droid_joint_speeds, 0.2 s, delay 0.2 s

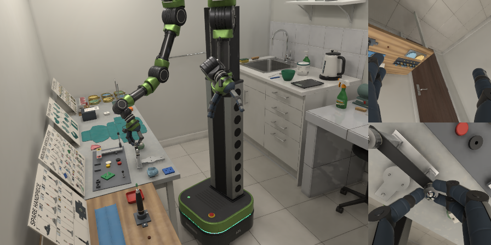R joints -13 25 54 38 -90 71, 553 -39 912, 0 0 -100, 48 -88 0, 10, tips 0 -15 144, 12 13 145, -12 12 146. L joints 36 -3 134 -45 -79 -108, 390 563 1230, 41 46 -79, -38 87 30, 126, tips 0 75 145, 12 -74 147, -12 -74 147. Torso joints 827. Base. Camera 1191 1431 1705, -51 -76 -40, -81 59 -8

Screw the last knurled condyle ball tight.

[0.00, 0.00, 0.00, 0.00, 0.00, 0.00, 0.90, 0.000, -0.043, 0.013, 0.000, 0.039, 0.011, 0.000, 0.039, 0.011, 0.00, 0.00, 0.00, 0.00, 0.00, 0.00, 0.00, 0.000, 0.000, 0.000, 0.000, 0.000, 0.000, 0.000, 0.000, 0.000, 0.000, 0.000, 0.000, 0.00]
